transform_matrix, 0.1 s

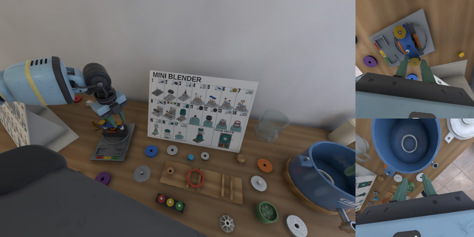R 463 -336 215, 1 1 -100, -50 -87 -1, 38. L 454 403 111, 0 0 -100, 95 -30 0, 32. Base. Head 22 48. Camera 193 29 554, 62 25 -74, 37 -93 0
right matrix: 0.865 -0.502 0.006 0.463 -0.502 -0.865 0.007 -0.336 0.001 -0.009 -1.000 0.215; gripper: 0.038
left matrix: 0.298 0.955 0.000 0.454 0.955 -0.298 -0.005 0.403 -0.004 0.001 -1.000 0.111; gripper: 0.032
base: 0.000 0.000 0.000
head: 0.383 0.836

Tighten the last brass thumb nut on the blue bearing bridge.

right matrix: 0.865 -0.502 0.005 0.463 -0.502 -0.865 0.007 -0.336 0.001 -0.009 -1.000 0.215
left matrix: -0.159 0.987 0.002 0.454 0.987 0.159 -0.004 0.403 -0.004 0.001 -1.000 0.110
